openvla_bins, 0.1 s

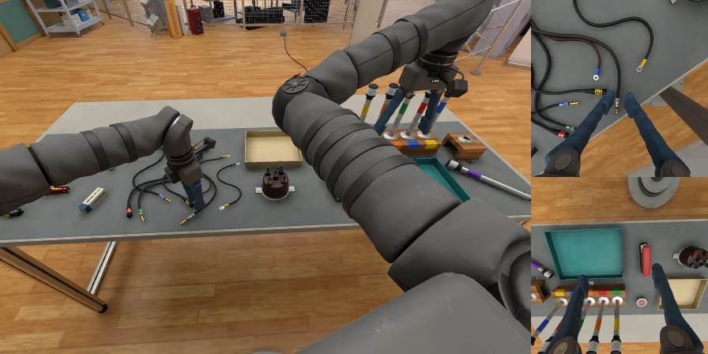R 346 -120 603, 0 69 72, -98 14 -13, 124. L -205 70 692, 0 70 72, 68 52 -51, 20. Camera 605, 0 -69 -72

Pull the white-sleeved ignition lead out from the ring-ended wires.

128 128 128 128 128 128 255 128 128 128 128 128 128 41
